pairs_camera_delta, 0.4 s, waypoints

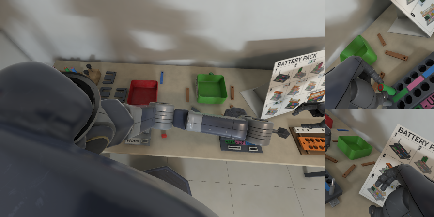R 573 44 587, -31 36 88, -36 -90 24, 40, tips 15 19 125, 24 74 126, 6 74 125, -10 40 66, -21 39 60. L 313 71 643, 1 48 87, -20 86 -47, 5, tips 15 -32 124, 16 -59 125, 7 -45 63, -10 -43 56, -22 -42 51. Base. Head 34 60. Camera 1526, 0 -49 -87

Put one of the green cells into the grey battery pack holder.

R: position x=+0 y=+0 z=+0 rotation rx=+0.0 ry=+0.1 rz=+0.0 grip=-1 thumb thumb_x=+0 thumb_y=+0 thumb_z=+0 index index_x=+0 index_y=-1 index_z=+0 middle middle_x=+0 middle_y=+0 middle_z=+0 ring ring_x=+0 ring_y=+0 ring_z=+0 little little_x=+1 little_y=+0 little_z=+0 | L: position x=+1 y=+6 z=+10 grip=-5 thumb thumb_x=+2 thumb_y=-14 thumb_z=-4 index index_x=+2 index_y=+14 index_z=-5 middle middle_x=+0 middle_y=+0 middle_z=+0 ring ring_x=+0 ring_y=+0 ring_z=+0 little little_x=+0 little_y=+0 little_z=+0 | base forward=+0 left=+0 turn_left=+0.0 | head pan=+0.1 tilt=+0.0
